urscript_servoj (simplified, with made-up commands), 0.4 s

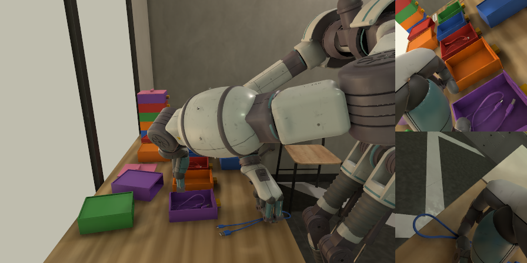R joints 76 9 -91 99 68 -54 -21, 411 298 10, -1 1 -100, -30 95 1, 0, tips 24 46 133, 28 65 135, 9 54 83. L joints 93 57 -90 94 112 -53 -61, 670 236 99, 0 0 -100, -8 100 0, 28, tips 24 -24 134, 24 -92 136, 9 -54 93. Torso joints 499. Base. Camera 591 970 509, 3 -95 -31, -100 -2 -3
right: servoj([1.3272, 0.1550, -1.5899, 1.7310, 1.1953, -0.9343, -0.3614])
right: rq_move(255)
right: set_thumb([0.024, 0.046, 0.133])
right: set_index([0.028, 0.065, 0.135])
right: set_middle([0.009, 0.054, 0.083])
left: servoj([1.6163, 0.9944, -1.5770, 1.6486, 1.9542, -0.9266, -1.0704])
left: rq_move(194)
left: set_thumb([0.024, -0.024, 0.134])
left: set_index([0.024, -0.092, 0.136])
left: set_middle([0.009, -0.054, 0.093])
set_torso([0.499])
set_base([0.000, 0.000, 0.0000])

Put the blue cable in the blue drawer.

right: servoj([1.3499, 0.1561, -1.5701, 1.7616, 1.2084, -0.9632, -0.3365])
right: set_thumb([0.025, 0.049, 0.132])
right: set_index([0.029, 0.062, 0.133])
right: set_middle([0.009, 0.055, 0.081])
left: set_thumb([0.024, -0.025, 0.134])
